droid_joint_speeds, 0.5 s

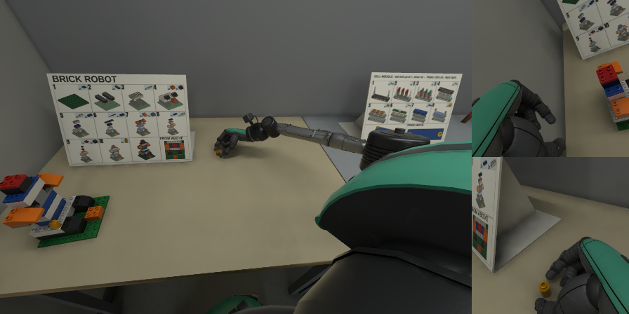R joints 46 65 -59 78 127 -32 -8, 563 -308 17, 3 71 -71, 100 -5 0, 16, tips 15 25 125, 15 68 126, 6 44 74, -10 40 66, -22 39 59. L joints 94 79 -74 115 78 -72 33, 491 308 244, -1 -1 -100, -100 9 1, 11, tips 15 -28 124, 15 -66 125, 6 -43 74, -10 -40 66, -21 -39 60. Torso joints 283. Base. Head -34 40. Camera 107 -48 491, 58 -43 -69, -56 -82 5

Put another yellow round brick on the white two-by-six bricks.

[0.00, -0.01, 0.00, -0.01, 0.00, 0.00, 0.00, 0.93, 0.000, 0.012, 0.000, 0.000, -0.015, 0.000, 0.000, 0.000, 0.000, 0.000, 0.000, 0.000, 0.000, 0.000, 0.000, 0.00, 0.00, 0.00, 0.00, 0.00, 0.00, 0.00, 0.89, 0.000, 0.000, 0.000, 0.000, 0.000, 0.000, 0.000, 0.000, 0.000, 0.000, 0.000, 0.000, 0.000, 0.000, 0.000, 0.000, 0.000, 0.000, 0.000, 0.00, 0.00]
